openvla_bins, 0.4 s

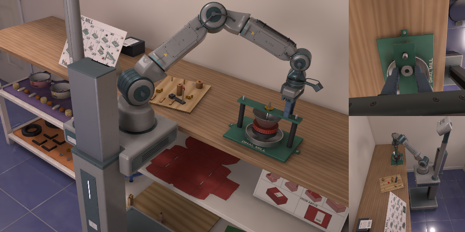R 448 -13 1487, -4 85 52, -60 40 -70, 30. Base. Camera 929, 4 -84 -53

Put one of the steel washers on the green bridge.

128 128 129 128 128 128 64 128 128 128
